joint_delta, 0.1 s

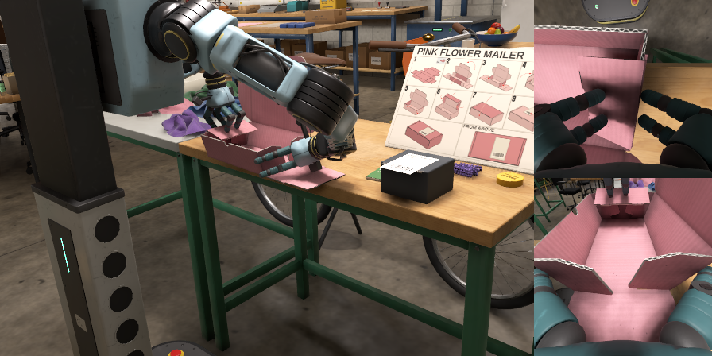R joints 25 63 -61 97 139 -44 -13, 400 -139 845, 10 91 -41, 99 -11 -1, 112, tips 18 -94 113, 19 95 113, -19 94 113, -19 -93 114. L joints 34 31 -47 113 49 -103 -38, 417 101 885, 5 -12 -99, 8 99 -11, 39, tips 19 28 112, 19 -28 112, -19 -27 112, -19 27 112. Torso joints 723. Base. Camera -555 -1031 1282, 66 67 -35, 69 -72 -7

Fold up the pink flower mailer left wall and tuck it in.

R504495497505492510511500t501504504i500495504m500495505r500505505 L487517524514524527478501t500500500i500491501m500499500r500500500 B500500500
